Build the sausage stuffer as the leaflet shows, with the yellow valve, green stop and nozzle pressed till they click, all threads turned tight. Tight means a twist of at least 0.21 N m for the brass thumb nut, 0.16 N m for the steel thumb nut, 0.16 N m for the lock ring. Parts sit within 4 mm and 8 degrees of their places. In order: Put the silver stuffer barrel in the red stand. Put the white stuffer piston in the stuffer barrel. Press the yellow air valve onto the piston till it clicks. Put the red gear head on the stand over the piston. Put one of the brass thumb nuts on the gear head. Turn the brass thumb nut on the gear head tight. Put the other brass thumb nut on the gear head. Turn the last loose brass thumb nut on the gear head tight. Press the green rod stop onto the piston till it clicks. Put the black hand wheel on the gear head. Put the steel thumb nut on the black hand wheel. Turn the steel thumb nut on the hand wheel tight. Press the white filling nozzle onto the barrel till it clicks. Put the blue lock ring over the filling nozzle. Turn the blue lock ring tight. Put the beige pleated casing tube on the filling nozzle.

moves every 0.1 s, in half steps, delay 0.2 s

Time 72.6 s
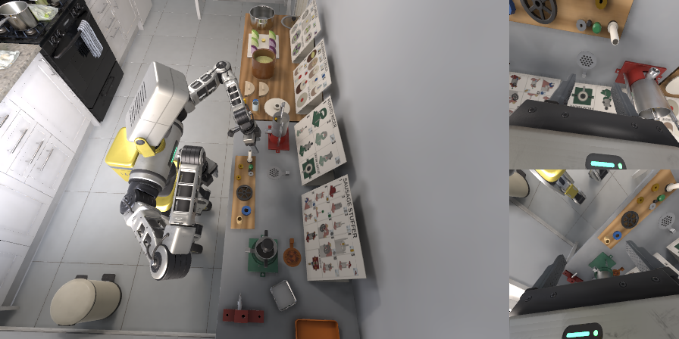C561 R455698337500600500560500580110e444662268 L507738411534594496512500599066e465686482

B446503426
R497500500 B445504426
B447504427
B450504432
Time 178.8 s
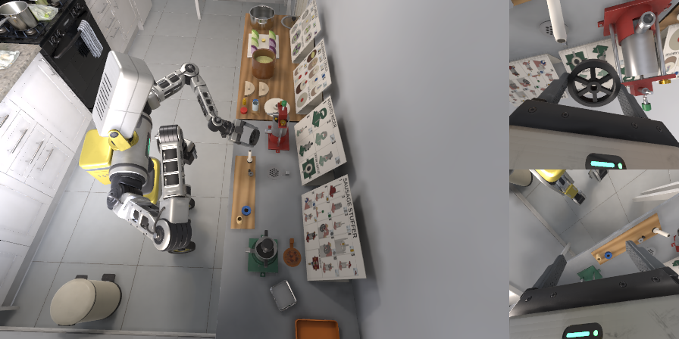C561 R438698357500600500537500593110e446662287 L506741437594535498517458589087e417698495

L517462601507500460500
L521470577505500472500
L531480546504500481500
L537490522503500491500
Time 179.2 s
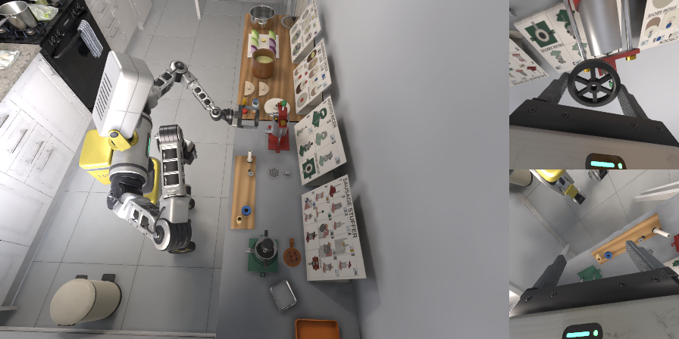C561 R438698357500600500537500593110e446662287 L509733457600507498505451587087e405702501

L527496506
hold
hold
hold
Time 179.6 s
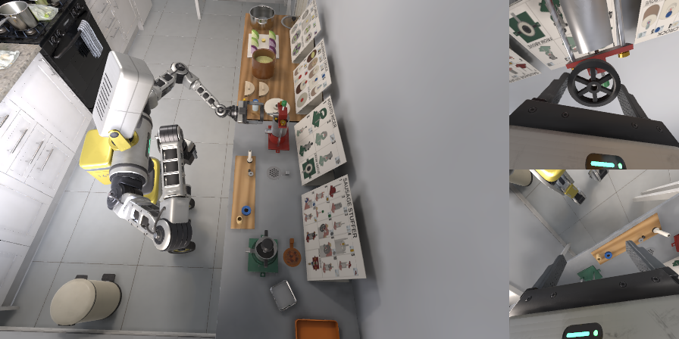C561 R438698357500600500537500593110e446662287 L516732461600501498503450587087e406703501

hold
L501500499
L504500498
L508500500
L511500500e510496495
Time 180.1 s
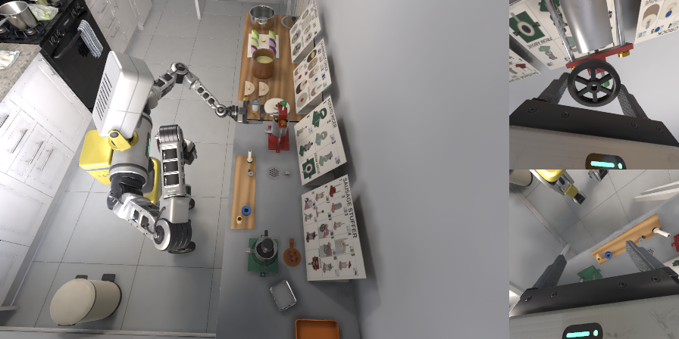C561 R438698357500600500537500593110e446662287 L516731461600501498502450587087e406703501

L513500498e510496495
L511500500e511500494
L511502500e510498495
L511500500
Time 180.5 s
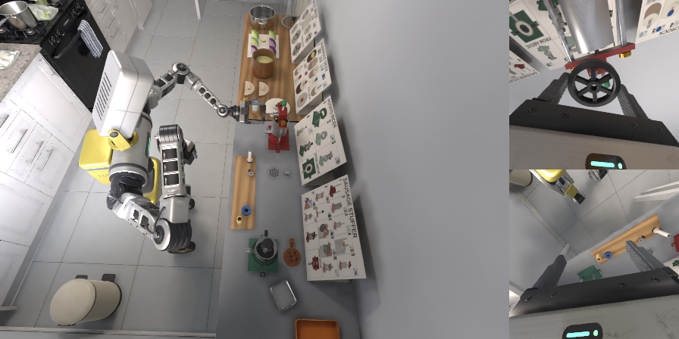C561 R438698357500600500537500593110e446662287 L518731461600501498502450587087e408703500

L511500500
L511498500
L510500498
L511500500
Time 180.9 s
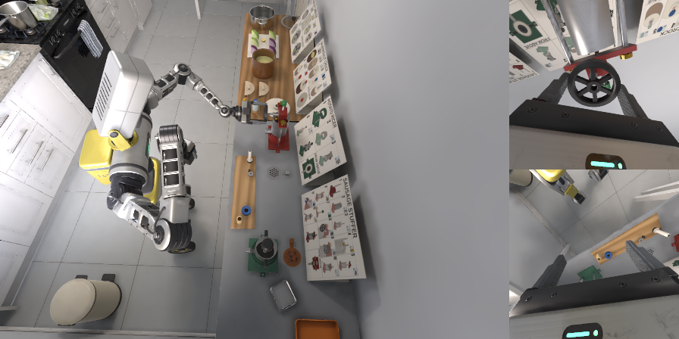C561 R438698357500600500537500593110e446662287 L521732461600501498502450587087e410703499

L511500500
L511500500
L510500501
L510500501
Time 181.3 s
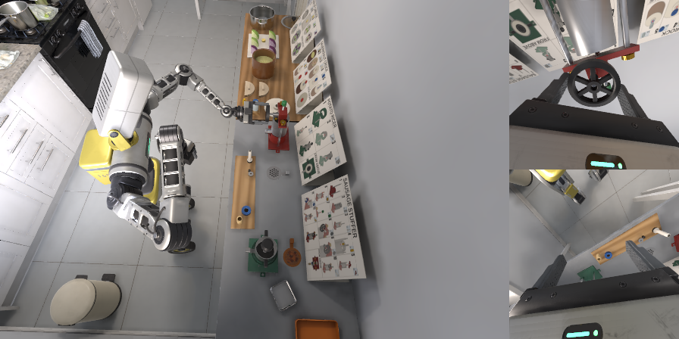C561 R438698357500600500537500593110e446662287 L523731461600501498502450587087e411703498

L511500500
L511500500
L511498500
L511498500
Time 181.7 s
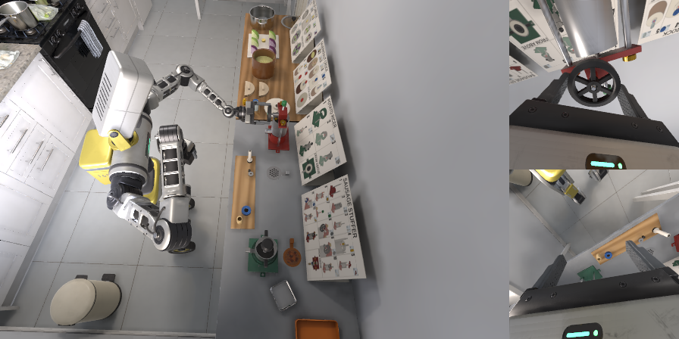C561 R438698357500600500537500593110e446662287 L526732461600501498503450587087e413704497

L511498500
L511498500
L508498500
hold
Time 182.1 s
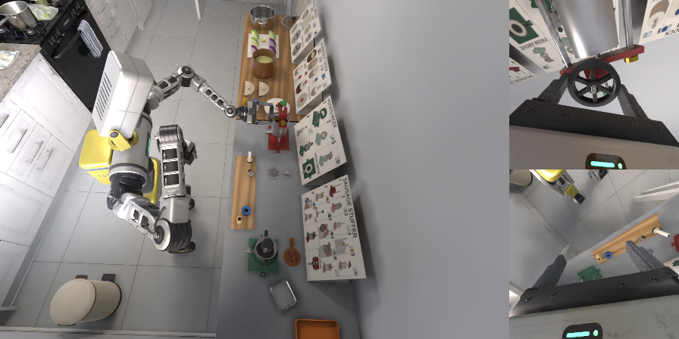C561 R438698357500600500537500593110e446662287 L528732461600501498502450587087e415704496

hold
L501500499
hold
hold
hold
L500500500
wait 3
L500500500500500500517
hold
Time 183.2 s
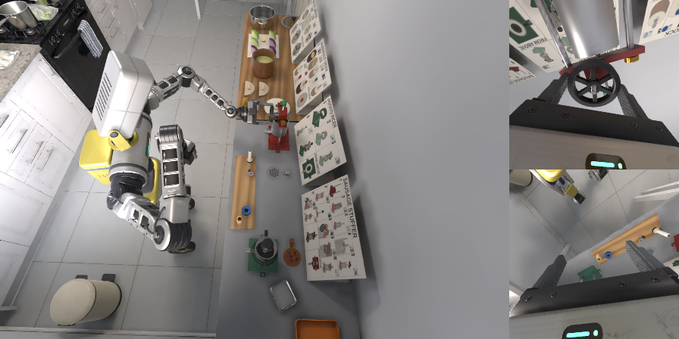C561 R438698357500600500537500593110e446662287 L528732461600501498502450587087e415704496

hold
hold
hold
hold
